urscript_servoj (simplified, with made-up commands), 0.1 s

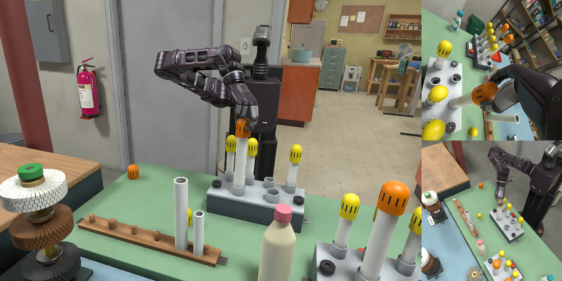R joints 125 42 -100 103 100 -66 24, 501 -78 1195, 5 -7 -100, 79 61 0, 38, tips 12 13 104, 20 63 105, 6 64 105, -9 36 47, -18 35 43. Torso joints 674. Base. Camera 1281 -122 1451, -93 -6 -37, -8 100 3
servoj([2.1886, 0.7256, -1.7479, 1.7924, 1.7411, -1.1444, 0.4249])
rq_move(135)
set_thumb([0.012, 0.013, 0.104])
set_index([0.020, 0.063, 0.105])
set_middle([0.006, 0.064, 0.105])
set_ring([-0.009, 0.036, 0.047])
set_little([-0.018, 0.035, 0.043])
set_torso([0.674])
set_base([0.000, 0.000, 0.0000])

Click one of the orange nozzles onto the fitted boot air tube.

servoj([2.1756, 0.7290, -1.7550, 1.8047, 1.7267, -1.1338, 0.4332])
rq_move(182)
set_thumb([0.015, 0.031, 0.101])
set_index([0.019, 0.055, 0.104])
set_middle([0.005, 0.057, 0.104])
set_base([0.000, 0.000, 0.0004])
